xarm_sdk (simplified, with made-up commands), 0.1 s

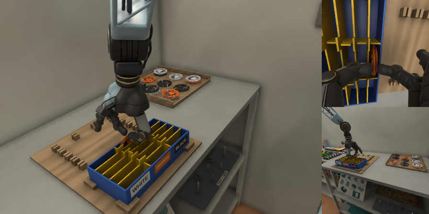R 636 160 947, 16 2 -99, 98 11 17, 8, tips 0 -17 159, 30 95 176, 0 14 160, -30 95 177. Base. Camera 180 476 1339, 62 -62 -49, -73 -68 -5
arm.set_servo_cartesian([636.0, 160.2, 946.8, 170.4, -0.2, 96.7])
arm.set_gripper_position(44)
arm.move_thumb(0.0, -16.8, 158.5)
arm.move_index(30.3, 94.7, 176.3)
arm.move_middle(0.0, 14.4, 160.4)
arm.move_ring(-30.3, 94.6, 176.6)
base.move(0.0, 0.0, 0.0)

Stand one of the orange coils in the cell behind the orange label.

arm.set_servo_cartesian([635.9, 159.4, 953.8, 170.4, -0.1, 96.7])
arm.set_gripper_position(51)
arm.move_thumb(0.0, -17.3, 158.5)
arm.move_index(30.3, 101.6, 172.9)
arm.move_middle(0.0, 14.8, 160.4)
arm.move_ring(-30.3, 101.5, 173.2)
